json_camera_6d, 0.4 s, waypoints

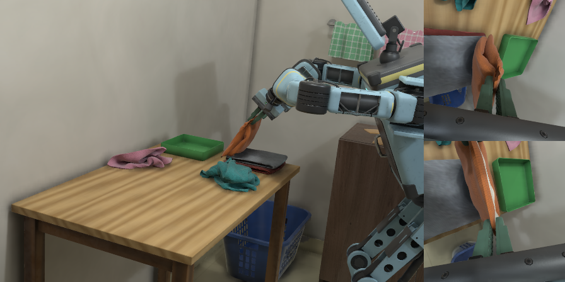R 205 -106 2265, -70 66 27, -65 -75 13, 7. L 153 -79 2149, -56 59 58, -66 -74 12, 7. Base. Camera 1461, 8 -96 -26
{"right": {"position": [0.205, -0.106, 2.265], "rotation": [-0.285, 0.088, -0.955, -0.655, -0.745, 0.126], "gripper": 0.007}, "left": {"position": [0.153, -0.079, 2.149], "rotation": [-0.502, 0.316, -0.805, -0.660, -0.741, 0.121], "gripper": 0.007}, "base": [0.000, 0.000, 0.000]}

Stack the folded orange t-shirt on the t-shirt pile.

{"right": {"position": [0.274, -0.020, 2.250], "rotation": [-0.282, 0.093, -0.955, -0.622, -0.776, 0.108], "gripper": 0.005}, "left": {"position": [0.221, 0.007, 2.133], "rotation": [-0.505, 0.301, -0.809, -0.624, -0.775, 0.101], "gripper": 0.004}, "base": [0.000, 0.000, 0.000]}
